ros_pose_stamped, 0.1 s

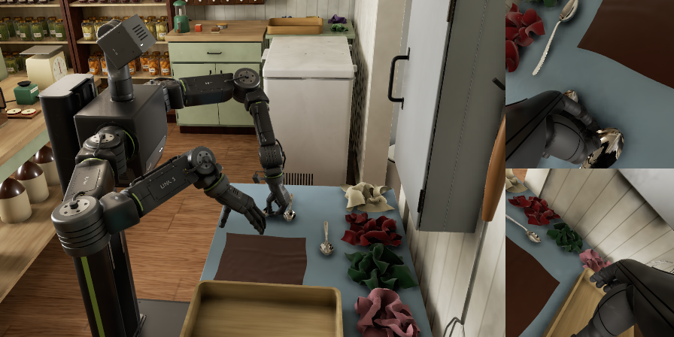R 423 -267 983, 0 0 -100, 100 0 0, 81, tips 13 -10 103, 18 89 104, 3 90 105, -11 90 102, -24 88 86. L 456 106 779, -44 13 -89, -84 27 46, 0, tips 14 -36 102, 20 -45 104, 4 -44 104, -8 -35 48, -18 -35 43. Base. Camera 596 -1253 1675, -13 87 -47, 99 13 -3
right_pose: {position: {x: 0.4225, y: -0.2666, z: 0.9834}, orientation: {x: -0.707, y: -0.707, z: 0.000, w: 0.001}}
right_gripper: {position: 0.0806}
right_thumb: {thumb_x: 0.0125, thumb_y: -0.0104, thumb_z: 0.1033}
right_index: {index_x: 0.0178, index_y: 0.0890, index_z: 0.1043}
right_middle: {middle_x: 0.0033, middle_y: 0.0896, middle_z: 0.1053}
right_ring: {ring_x: -0.0105, ring_y: 0.0899, ring_z: 0.1022}
right_little: {little_x: -0.0237, little_y: 0.0878, little_z: 0.0858}
left_pose: {position: {x: 0.4557, y: 0.1062, z: 0.7791}, orientation: {x: 0.573, y: -0.784, z: -0.191, w: 0.144}}
left_gripper: {position: 0.0000}
left_thumb: {thumb_x: 0.0136, thumb_y: -0.0355, thumb_z: 0.1022}
left_index: {index_x: 0.0201, index_y: -0.0450, index_z: 0.1041}
left_middle: {middle_x: 0.0043, middle_y: -0.0444, middle_z: 0.1038}
left_ring: {ring_x: -0.0083, ring_y: -0.0348, ring_z: 0.0476}
left_little: {little_x: -0.0184, little_y: -0.0348, little_z: 0.0429}
base: {forward: 0.0000, left: 0.0000, turn_left: 0.000}

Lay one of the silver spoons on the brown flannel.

right_pose: {position: {x: 0.4226, y: -0.2665, z: 0.9834}, orientation: {x: -0.707, y: -0.707, z: 0.000, w: 0.001}}
left_pose: {position: {x: 0.4557, y: 0.1037, z: 0.7926}, orientation: {x: 0.573, y: -0.783, z: -0.192, w: 0.144}}
left_thumb: {thumb_x: 0.0146, thumb_y: -0.0488, thumb_z: 0.0961}
left_index: {index_x: 0.0183, index_y: -0.0377, index_z: 0.1011}
left_middle: {middle_x: 0.0042, middle_y: -0.0367, middle_z: 0.0997}
left_ring: {ring_x: -0.0084, ring_y: -0.0342, ring_z: 0.0482}
left_little: {little_x: -0.0182, little_y: -0.0350, little_z: 0.0426}
base: {forward: 0.0000, left: 0.0001, turn_left: 0.000}
